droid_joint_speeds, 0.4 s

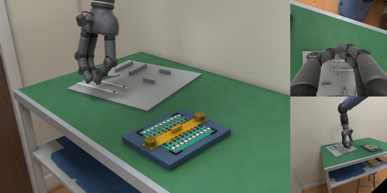R joints 105 9 -124 95 -65 27 58, 694 16 859, -26 -9 -96, -39 92 2, 0, tips 0 -10 177, 15 9 178, -15 10 177. Torso joints 687. Camera 390 -819 1189, 43 80 -41, 87 -50 -5

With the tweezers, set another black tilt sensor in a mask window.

[0.09, 0.26, -0.07, 0.12, -0.10, 0.16, -0.06, 1.00, 0.000, 0.000, 0.000, 0.000, 0.000, 0.000, 0.000, 0.000, 0.000, -0.001]
